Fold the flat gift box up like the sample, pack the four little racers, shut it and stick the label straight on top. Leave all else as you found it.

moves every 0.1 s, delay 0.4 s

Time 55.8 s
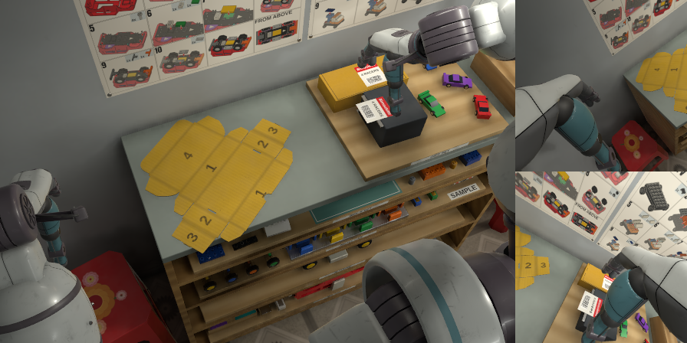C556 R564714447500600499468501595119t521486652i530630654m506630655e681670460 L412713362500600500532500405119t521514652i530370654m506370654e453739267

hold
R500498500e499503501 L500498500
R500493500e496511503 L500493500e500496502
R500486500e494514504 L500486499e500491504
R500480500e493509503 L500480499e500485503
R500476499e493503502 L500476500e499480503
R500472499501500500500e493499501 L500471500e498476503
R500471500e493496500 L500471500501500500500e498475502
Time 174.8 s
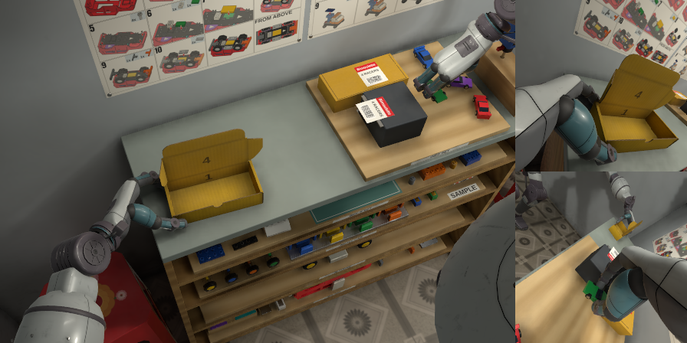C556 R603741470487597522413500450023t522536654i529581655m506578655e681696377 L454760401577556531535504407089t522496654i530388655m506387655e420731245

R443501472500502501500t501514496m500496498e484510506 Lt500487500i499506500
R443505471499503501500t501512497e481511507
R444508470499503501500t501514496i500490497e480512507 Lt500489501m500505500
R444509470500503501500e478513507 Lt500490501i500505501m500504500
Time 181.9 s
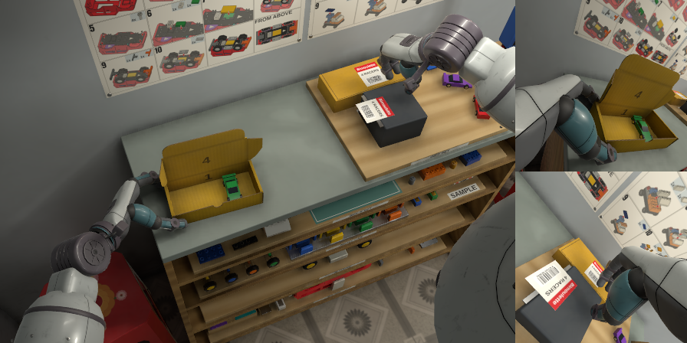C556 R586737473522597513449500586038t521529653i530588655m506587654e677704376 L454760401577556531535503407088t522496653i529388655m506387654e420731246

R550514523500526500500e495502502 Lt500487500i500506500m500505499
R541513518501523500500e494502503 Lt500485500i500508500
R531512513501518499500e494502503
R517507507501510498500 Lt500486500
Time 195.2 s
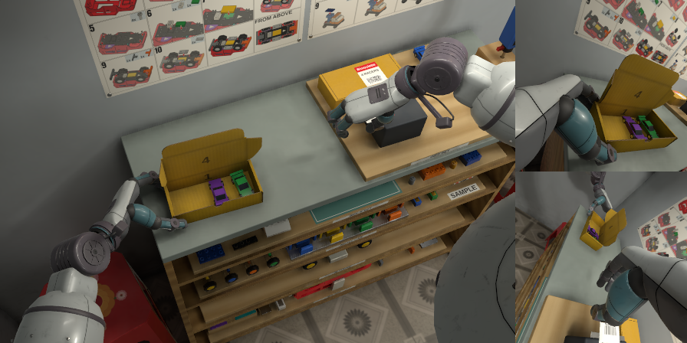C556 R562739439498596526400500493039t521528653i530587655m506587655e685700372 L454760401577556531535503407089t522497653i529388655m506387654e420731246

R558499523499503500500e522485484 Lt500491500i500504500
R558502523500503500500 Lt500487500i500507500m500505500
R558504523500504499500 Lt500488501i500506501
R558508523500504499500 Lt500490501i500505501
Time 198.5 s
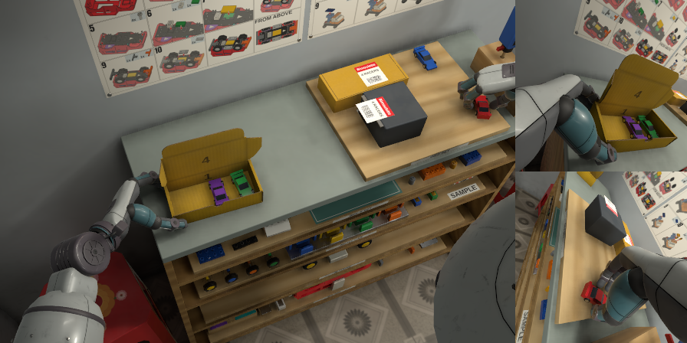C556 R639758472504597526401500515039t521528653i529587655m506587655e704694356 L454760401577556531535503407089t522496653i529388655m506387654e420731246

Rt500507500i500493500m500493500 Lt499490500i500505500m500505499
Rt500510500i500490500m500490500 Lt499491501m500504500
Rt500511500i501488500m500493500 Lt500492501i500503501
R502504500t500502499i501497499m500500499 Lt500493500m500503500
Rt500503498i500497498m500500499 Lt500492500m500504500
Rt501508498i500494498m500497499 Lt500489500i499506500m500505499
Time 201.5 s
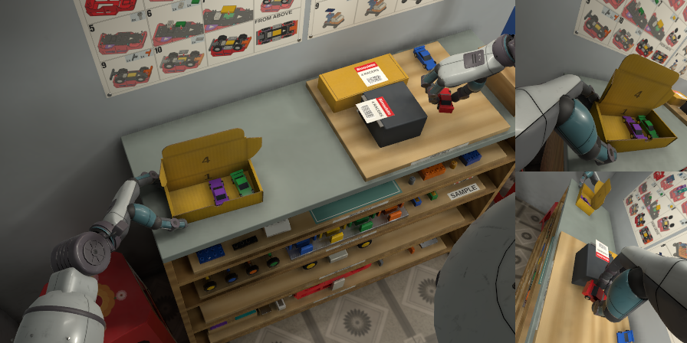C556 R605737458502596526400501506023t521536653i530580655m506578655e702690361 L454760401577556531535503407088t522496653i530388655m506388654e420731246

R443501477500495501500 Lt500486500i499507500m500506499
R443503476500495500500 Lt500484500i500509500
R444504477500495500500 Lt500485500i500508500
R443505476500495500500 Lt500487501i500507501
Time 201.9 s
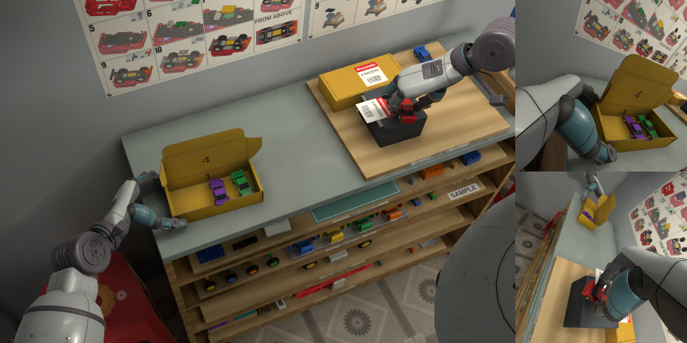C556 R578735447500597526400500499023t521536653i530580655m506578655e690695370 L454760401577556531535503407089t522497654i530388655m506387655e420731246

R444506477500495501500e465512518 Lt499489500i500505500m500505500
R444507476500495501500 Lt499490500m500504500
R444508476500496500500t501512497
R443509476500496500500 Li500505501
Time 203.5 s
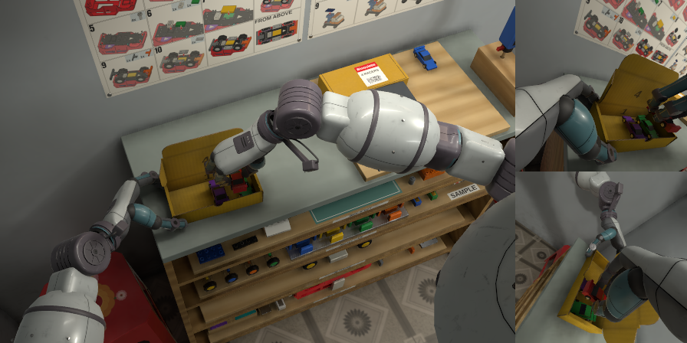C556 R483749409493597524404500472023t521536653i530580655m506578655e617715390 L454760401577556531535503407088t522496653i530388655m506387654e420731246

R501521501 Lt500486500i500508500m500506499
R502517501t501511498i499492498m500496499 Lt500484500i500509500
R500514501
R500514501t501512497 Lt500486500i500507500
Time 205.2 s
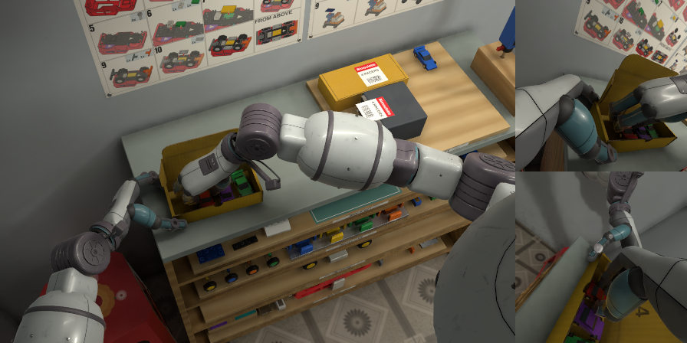C556 R471762408491597525405500468023t521536653i529580655m506578655e608721386 L454760401577556531535503406089t522496653i530388655m506387654e420731246

Rt500499500i500501500m500502500 Lt499488500i499506500
Rt500497500i500503500m500503500 Lt500485500i499508500m500506499
Rt500495500i500504500m500505500 Lt500486500i500507500
Rt500497500i500502500 Lt500488501i500506501m500505500
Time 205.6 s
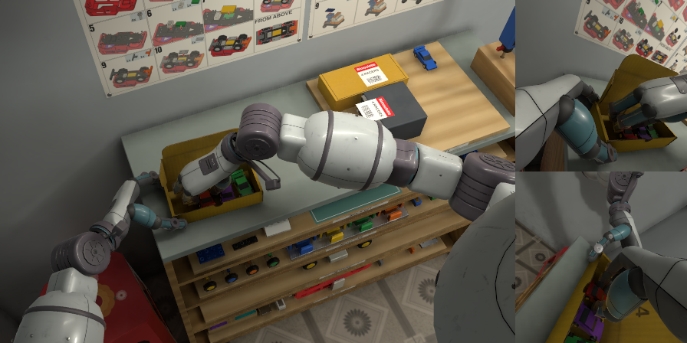C556 R471762408491597525405500468026t521534654i530582655m506579655e608721386 L454760401577556531535503407088t522496654i530388655m506387654e420731246

Lt500490500i500505500
Ri500499500 Lt499491500i500504500m501504500
Rt500501499i500499499 Lt499490500i500505500
R500499500 Lt499491501
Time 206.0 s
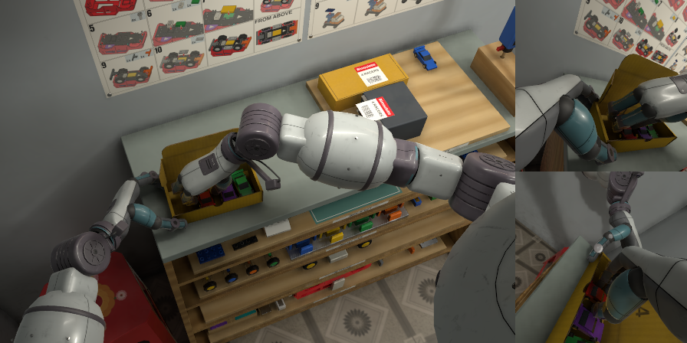C556 R471762408491597525405500468033t521531654i530585655m506583655e608721386 L454760401577556531535503406088t522496653i529388655m506388654e420732246

Rt500501500 Lt499492501i500504501m500504500
R500499500500500499500 Lt499493501i500503501
R498498499503500489500e483483509 Lt500492500i500504500
R496497498507500479500 Lt500488500i500506500m500505500
R497495499508500478500 Lt500484500i500509500m500506499
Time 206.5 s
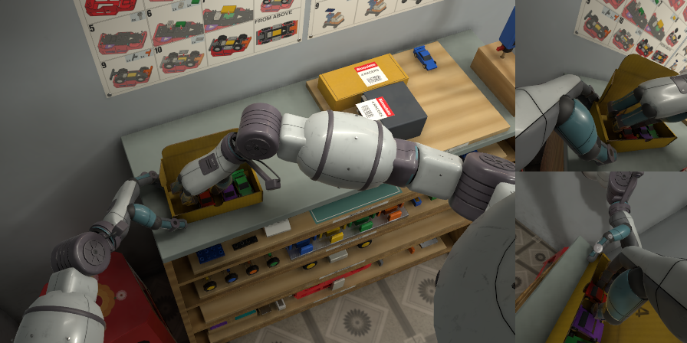C556 R471762408491597525405500468033t521532653i530584655m506585655e608721386 L454760401577556531535503407089t522497653i529388654m506387654e420731246

R502498500505500483500 Lt500486501i500508501m500506500
R506495502502500494500 Lt499488501i500506501
R507491502499500504500 Lt499490500i500505500m500505500
R506486502496500511500 Lt499489500i500506500
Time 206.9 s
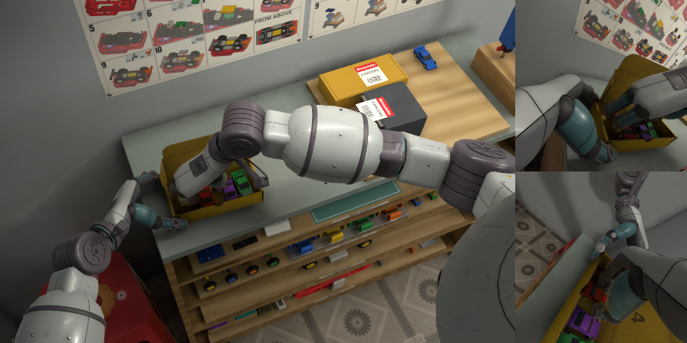C556 R471761408512594532408522468032t521532653i530584654m506585655e598712390 L454760401577556531535503407088t522496653i530388655m506387654e420731246

R503483501495500514500 Lt500486500i500507500
R502482501495500516500 Lt500487501
R502482501495500516500 Lt500489501i500506501
R502488501496500510500 Li500505501
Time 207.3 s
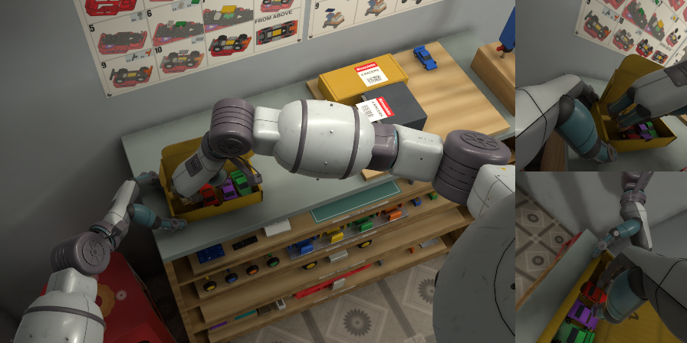C556 R473757409511594531408521468032t521532653i530584654m506585655e600711391 L454760401577556531535503407088t522496653i530388655m506388654e420731246

Lt499490500
R499500499500500501500 Lt499487500i500507500
Lt500484500i500509500m500506499
hold
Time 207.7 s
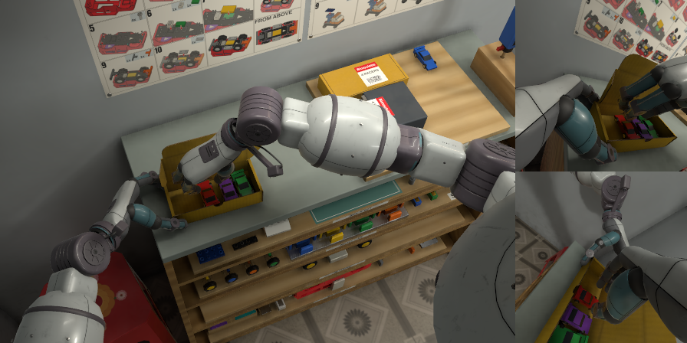C556 R473751409493597525405502468032t521532653i530584654m506585655e608715390 L454760401577556531535503407088t522496654i530388655m506388654e420731246

R502499501t500499500i500501500m500501500 Lt499487500i499507500
R513492502500501500500t500495500i500505500m500504500e512494503 Lt499488500i499506500m500505500
R527482504500502500500t500492500i500508500m500508500e526490505 Lt499489500i500505500
R541475508501503500500t500489500i500510500m500510500 Lt499490500m500504500
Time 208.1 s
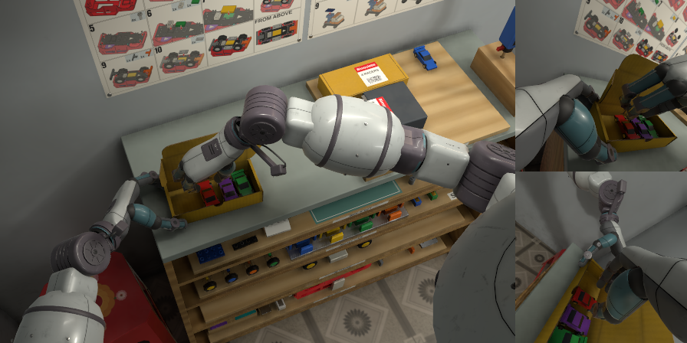C556 R473750408491596525405500468032t521532653i530584654m506585655e610716389 L454760401577556531535503407088t522496653i530388655m506388654e420732246

R550474511501503500500t500489500i500511500m500511500 Lt499491501i500504501
R553474516501503500500t500491500i500509500m500509500 Lt499492501i500503501
R554477519501504500500i500505500 Lt499493500m501503500
R553482523501505499500 Lt500491500i500504500m501504500
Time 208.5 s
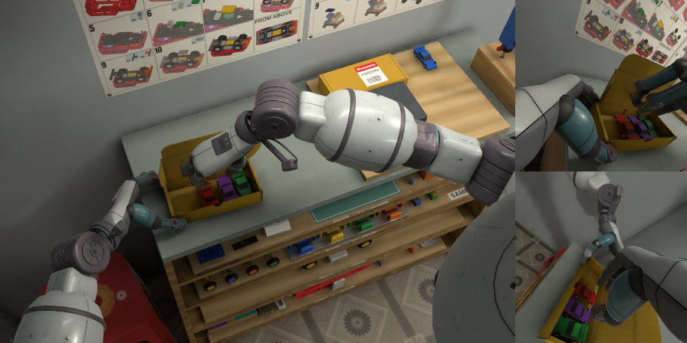C556 R483744410492596526405500470047t521525653i530592655m506592655e619713391 L454760401577556531535503407088t522496653i529388654m506388654e420731246

R553485527501505499500 Lt500487500i500507500m500506500
R553489531501505499500e543486494 Lt500486500i500508500
R552493533501505500500e542487492 Lt500488501i500507501
R550496535502505500500e538489490 Lt500490501i500505501m500505500
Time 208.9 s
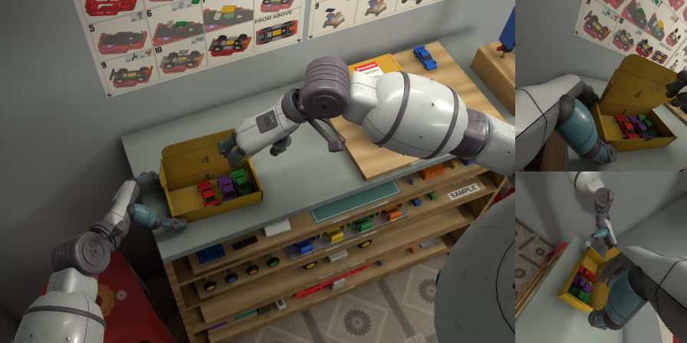C556 R505734418493596528403500476064t521516653i530600655m506601655e639709390 L454760401577556531535503407089t522497653i529388655m506387654e420731246

R548499537502506500500e533491489 Lt499491501i500504501m500504500
R547502539502506499500e530492490 Lt500490500i500505500
R546505540502506500500e526493490 Lt500486500i500507500m501506500
R545506541502506500500 Lt500484500i500509500
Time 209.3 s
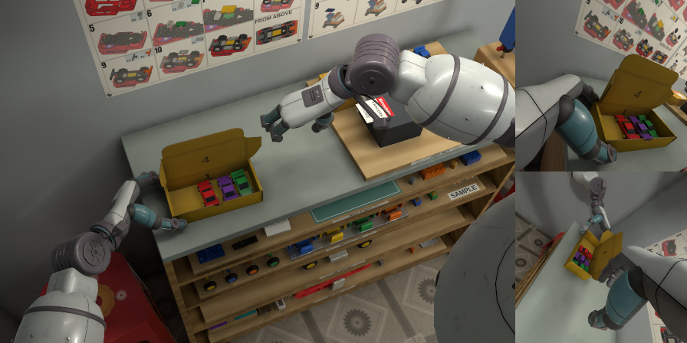C556 R526731432495595531402500483065t521516653i530600655m506601655e657704387 L454760401577556531535503407088t522496653i529388655m506388654e420731246

R545506542502506500500 Lt499485500i500508500
R544508542502506500500 Lt499487500i500507500
R543509542502506500500 Lt499489500i500506500m500505499
R543509542502506499500 Lt499490500i500505500
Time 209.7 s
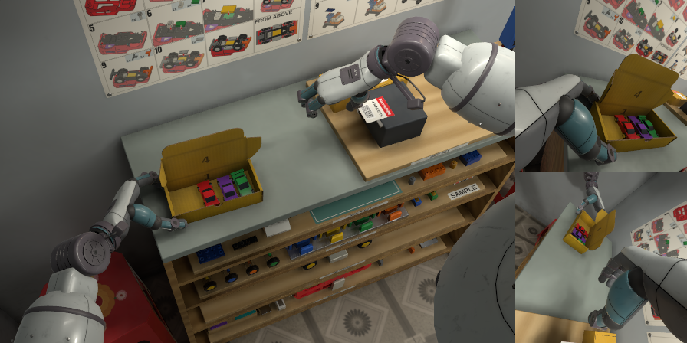C556 R543732447497594533400501490065t521516653i530600655m506601655e666701384 L454760401577556531535503407088t522496653i529388655m506387654e420731246

R543509542503506499500 Lt499491501i500504501m500504500
R543509542503506500500e508495497 Lt500492500i500503500
R543509542502505500500e506495499 Lt499494500i500503500m500503500
R543509542502505500500e502497501 Lt500492500i500504500
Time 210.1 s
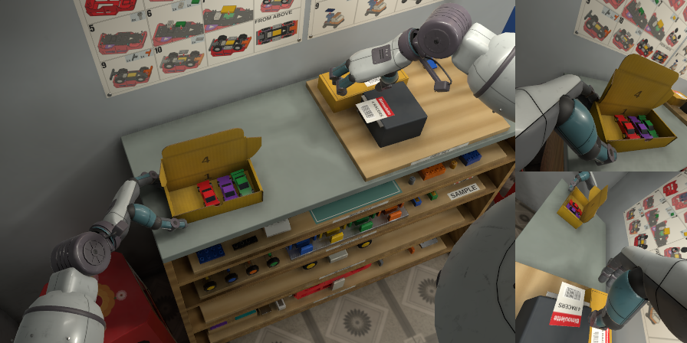C556 R564736467501593536400501500065t521516653i530600655m506601655e674700380 L454760401577556531535503407088t522496653i530388654m506388654e420731246

R543510542502506500500e499499501 Lm500504500
R543510542503506500500e497498502 Lt500493501i500503501
R543510541503505500500 Lt500494501i500502501m500503500
R542510539502505499500 Lt500495501
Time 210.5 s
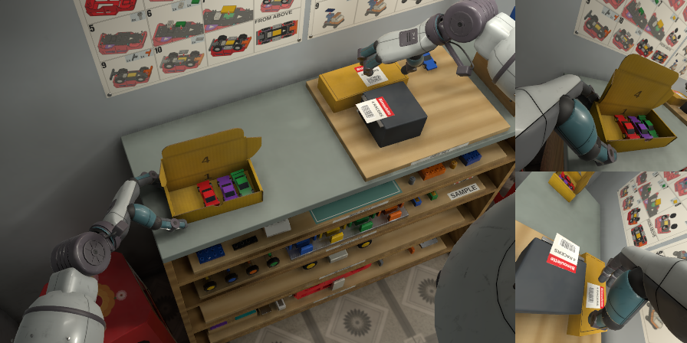C556 R582740485503592538400501507065t521516653i530600655m506601655e676698380 L454760401577556531535503407089t522497653i530388654m506387654e420732246

R540509537502505499500 Lt500493500i500504500m500504500
R534508531502504499500 Lt500488500i500506500m500505500
R525506524 Lt500484500i499509500m500506499
R513502513501501500500 Lt500486501i499508501m500506500
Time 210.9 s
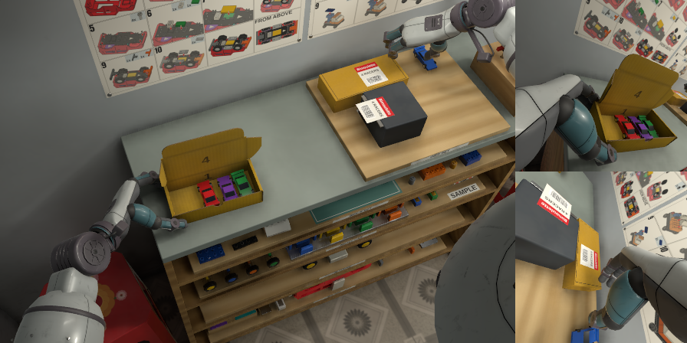C556 R598743501505592540401500514065t521516653i530600655m506601655e674698381 L454760401577556531535503407089t522497653i530387655m506387654e420731246

R504501504 Lt500488501i500506501m500505500
R500500500501501499500 Lt500490500i500505500m500504500
Lt500489500
Lt500487500i500507500m500506499
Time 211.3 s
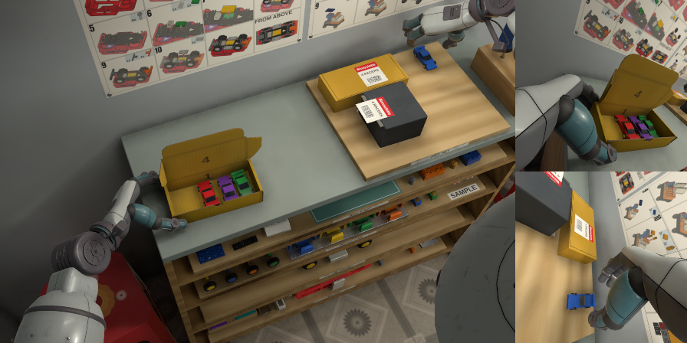C556 R611746513507591541402500518065t521516653i530600655m506601655e669697384 L454760401577556531535503407088t522496653i529388655m506388654e420731246

R499501500 Lt500489501i500506501m500505500
R499510498498497501500t500498500i500501500 Lt500491501i500504501m500504500
R499521496497495501500 Lt499492500
R499525497497496500500 Lt500491500
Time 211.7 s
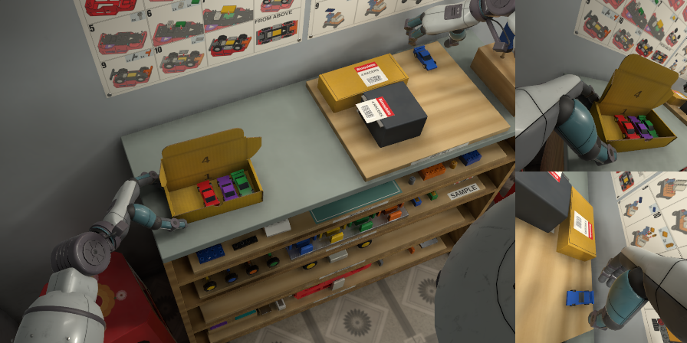C556 R612746513508591542402500519065t521516653i530600655m506601655e669697384 L454760401577556531535503407088t522496653i529388655m506388654e421731246

R500520500 Lt500486500i500508500m500506499
R500516501e497503501 Li500507500
R500515500e498503500 Lt500488501i500506500m500505500
R500510500 Lt500489500i500505500m500504500
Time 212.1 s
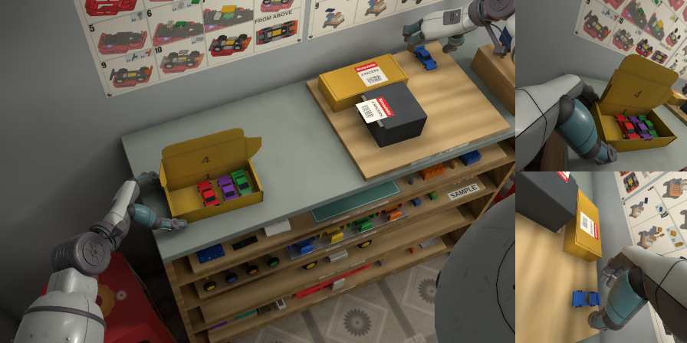C556 R611753512506592539401500514067t521514653i530601655m506601655e666700384 L454760401577556531535503407089t522497653i529388655m506387654e420731246

Lt499491500i500504500
Ri500501500
Lt499492501i500503501m500504500
Rt500502500i500499500m500498499 Lt500494501m500503500
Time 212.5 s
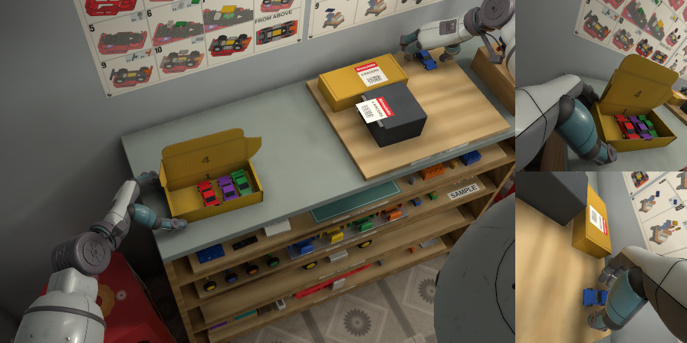C556 R611759512506592539401500514067t521514653i530601654m506601655e665701385 L454760401577556531535503407088t522496653i530388655m506388654e420731246

Rt500505500i500495500m500494499 Lt500495500i500502500
Rt500509500i500492500m500491500 Lt500492500i500504500
R500501500t500511500i501489500m500490500 Lt500488500i500506500m500505500
Rt500511500i501488500m500489500 Lt500487501
Rt500510500i501488500m500489500 Lt500489501
Rt500510500i500488500m500489500 Lt500491501i500504501m500504500
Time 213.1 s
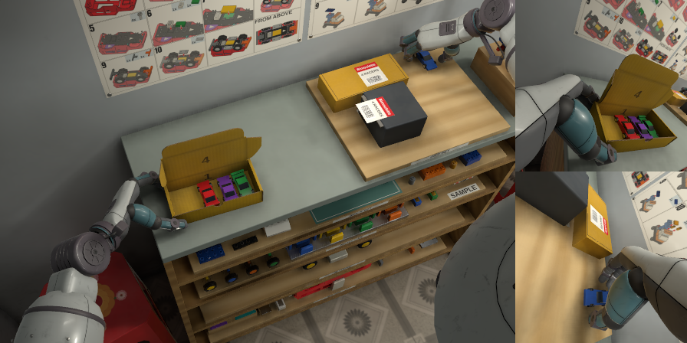C556 R611759512506592539401500514061t521517653i529599654m506597654e665701385 L454760401577556531535503407089t522497653i530388655m506387654e420731246

Rt500510500i500488500m500489500 Lt499492501
Rt500511500i500492500m500502500 Lt499491500i500505500
Rt500499500i500494500 Lt500488500i500507500m500505500
Rt501504499i500496499m500497499 Lt500484500i500509500m500506500
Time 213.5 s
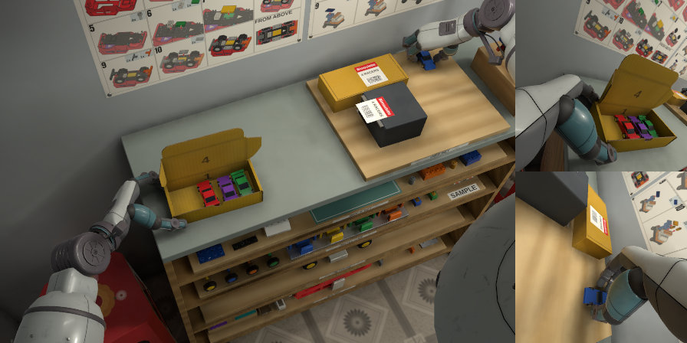C556 R611758512506592539401500514035t521530654i530586655m506584655e665701385 L454760401577556531535503407088t522496653i530388655m506387654e420731246

Rt502509497i500492497m500492499 Lt500485500i500508500
Rt502516495i500490496m500491498 Lt500488500i500506500
Lt500489501m500505500
Rt502515496i500490497m501494498 Lt500491501i500504501m500504500
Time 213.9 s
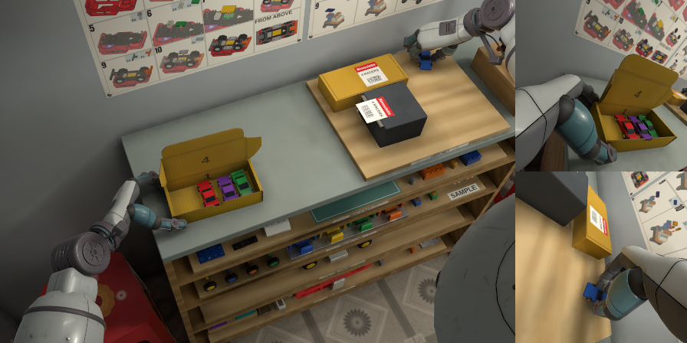C556 R611758512506592539401500514027t521534654i530580656m506583655e665701385 L454760401577556531535503407088t522496653i530388655m506387654e420731246

Lt499492501
hold
Lt500488500i500506500m500505499
Lt500484500i500508500m500506499
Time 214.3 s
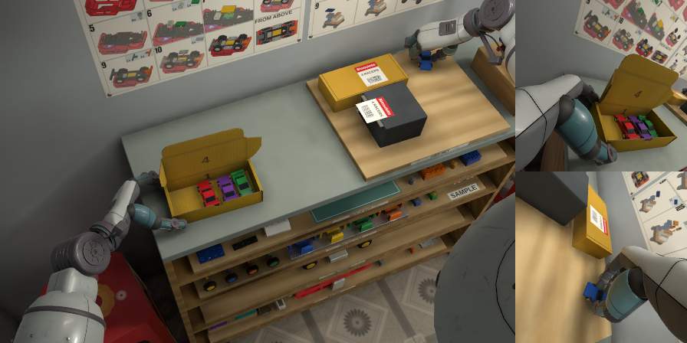C556 R611758512506592539401500514022t521536653i530579654m506578654e665701385 L454760401577556531535503406089t522497654i530388655m506387654e420731246

Li500509500
Lt500485500i500508500
Lt500487500i500507500
Lt500488500i500506500m501505500
Lt500490500i500505500
R501501500 Lt499491500i500504500m500504500
R501494500 Lt499493501i499503501m500503500
R500485500 Lt500494501i499502501
R500470500t501510498i499493498m500496499 Lt500495500
R500462500 Lt500492500i500503500
R501470500 Lt500488500i500506500m500505500
R500488500m500498499 Lt500486501i500507500
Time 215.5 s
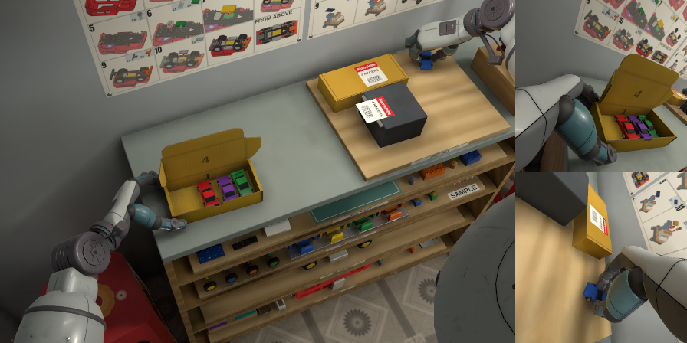C556 R611757512506592539401500514020t522537653i530578654m506576654e666700385 L454760401577556531535503407089t522497653i529388655m506388654e420731246

Lt500488501
Lt500490501i500505501
R498500500 Lt500491500i500504500m500504500
R485499495500499501500
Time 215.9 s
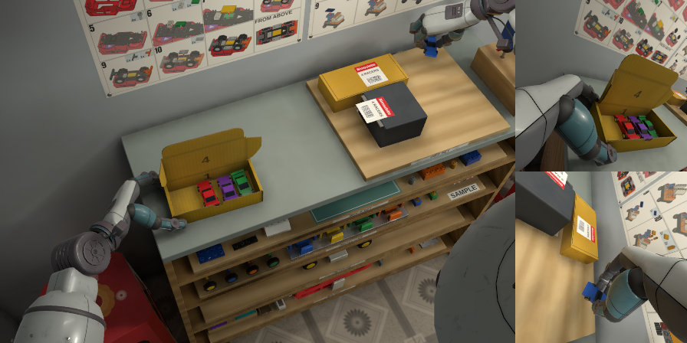C556 R611745512506592539401500514020t521536653i530579654m506576654e668696385 L454760401577556531535503407089t522497653i529388655m506387654e420731246

R468497491500498501500e497502501 Lt500488500i500506500m500505500
R452497485500497501500e495503502 Lt500489501i500505501
R445495481500497501500e494504502 Lt500491501i500504501m500504500
R443497476500496502500e494507500 Lt499492501
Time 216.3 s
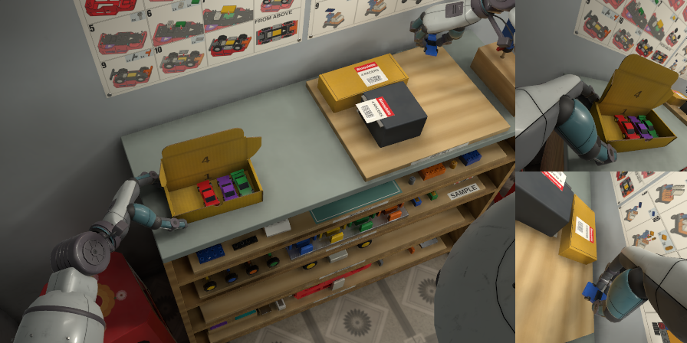C556 R610745512506592539401500514020t521536653i529579654m506576654e667697385 L454760401577556531535503406088t522497653i529388655m506388654e420731246

R445497473500496502500 Lt499491500i500504500
R446497469500496503500t501510497i500492498m500497499 Lt500487500i500507500m500505500
R448498466500496502500i500493498 Lt500485500i500508500m500506499
R451500462499496502500 Lt500486500
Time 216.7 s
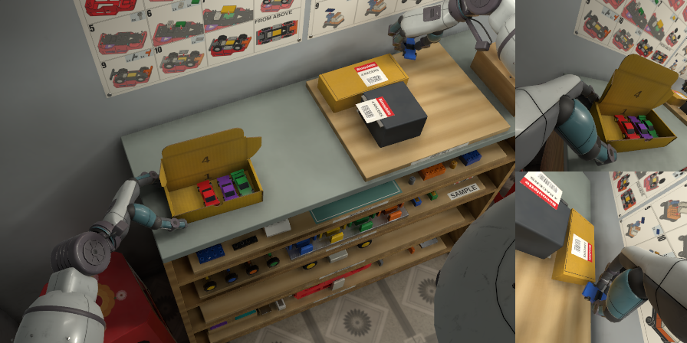C556 R590743505503592539401499510020t521536653i529579654m506576654e665698386 L454760401577556531535503407089t522497653i529388655m506388654e420731246

R453500460499496502500t501510498e499507497 Lt500488501i500506501m500505500
R456500457500496503500i500492498e501506497 Lt500490500i500505500
R459500455500495503500 Lt499491500i500504500m500504500
R461502452499495502500t501512497
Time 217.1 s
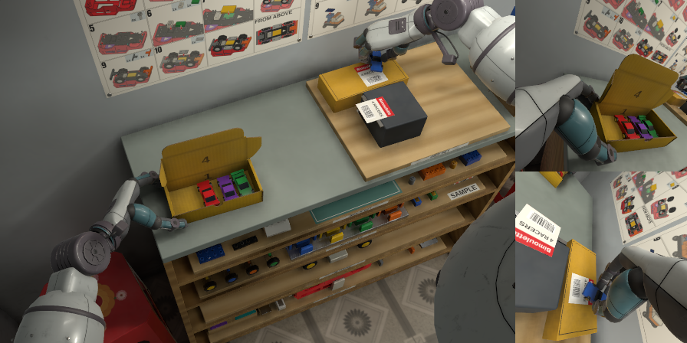C556 R571743493499592539400496505020t521537653i530579654m506576654e664701385 L454760401577556531535503406088t522496653i529388655m506388654e420731246

R462502451499496502500t501513497i500491498
R463502450499496503500t501512497i500492498 Lt500492501i500503501m500504500
R465503449499495503500t502513497i500491498m500496499 Lt500493501m500503500
R465503449500495503500t502514496i499490497 Lt500494501i500502500
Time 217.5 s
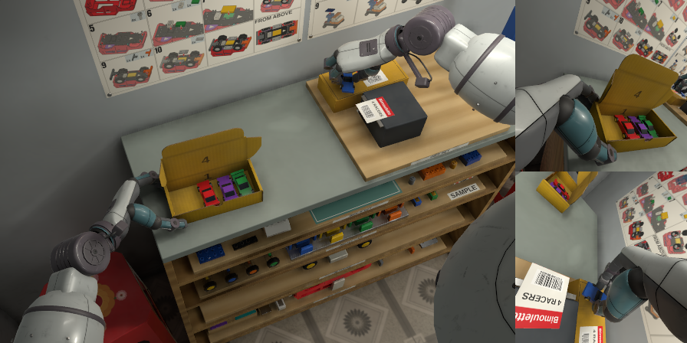C556 R552743475494592539400493500020t521536653i530578654m506576654e664705383 L454760401577556531535503406088t522497653i529388655m506388654e420731246

R464504449500495502500t501512497i499491498e494511497 Lt500492500i500504500
R463505451499495502500t501511497i500492497m500497498e489511499 Lt500488500i500506500m500505499
R462505453499494503500t501512497i500491497e485513499 Lt500486500i500508500
R459506454499494503500t501509498i500493498m500498499 Lt500487501i500507501
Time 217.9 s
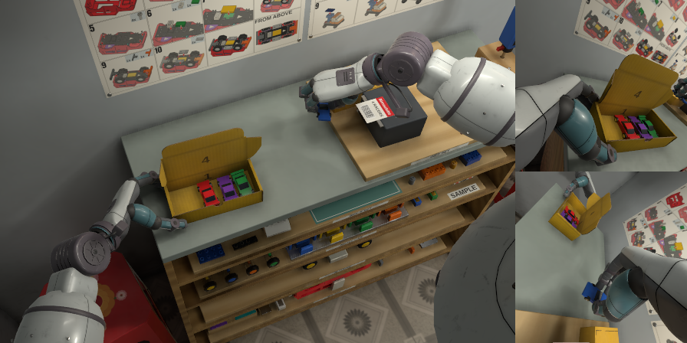C556 R536743454488592537401490494020t521537653i530578655m506576654e663710381 L454760401577556531535503407089t522497653i529387655m506387654e420731246

R456505457500494503500 Lt499489500i500505500m500505500
R452505461500495503500 Lt499491500i500504500m500504500
R450507465499494503500
R446506470499494503500t501510498 Lt500492500
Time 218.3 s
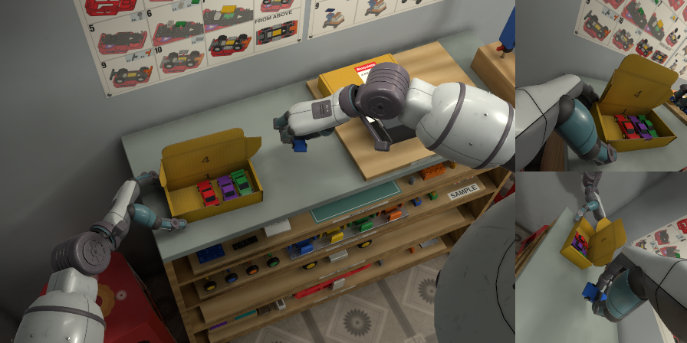C556 R519746430482592536402486485020t521537653i530578655m506576654e657717380 L454760401577556531535503406088t522496653i529388655m506388654e420731246

R444505476500494503500 Lt500494500i500503500m501503500
R442506481500495503500 Lt500495500i500502500
R441505486500495503500t501512497i500491498m500497499 Lt500496501i500501501
R446505491500495503500t501513496i500490497 Lt500497501
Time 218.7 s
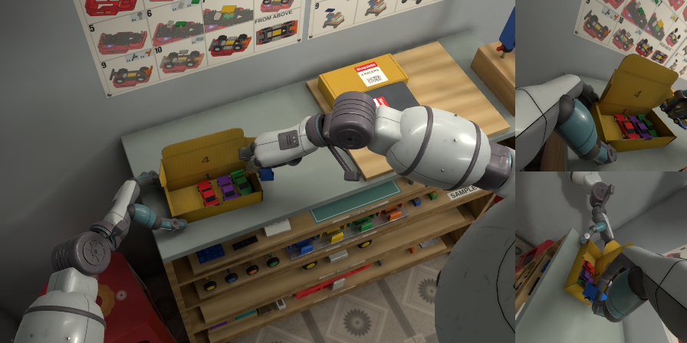C556 R499748414476591533404482478020t521536653i530578655m506576654e641724381 L454760401577556531535503407089t522496653i529388654m506387654e420731246

R454505494500496502500t502514496m500496498e460499504 Li500501500m500502500
R470511497 Lt500494500i500503500m499503500
R485517499500499501500i499491497 Lt499489500i500505500m499504500
R496520500 Lt500485500i500508500m500506500
